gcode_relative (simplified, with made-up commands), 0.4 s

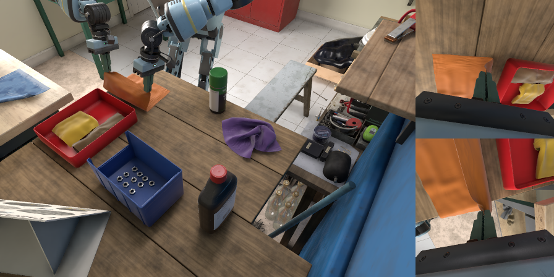R 531 -106 88, 26 6 -96, 94 -26 23, 2. L 586 115 92, 20 -15 -97, 94 -25 23, 2. Base. Camera 1273 636 750, -61 -25 -75, -37 93 -1

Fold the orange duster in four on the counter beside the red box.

T1 G91 G1 X-25.7 Y3.8 Z-13.3 A-2.1 B-8.4 C0.3 S0.0
T2 G91 G1 X-29.0 Y4.6 Z-14.2 A-2.3 B-8.5 C0.2 S0.8
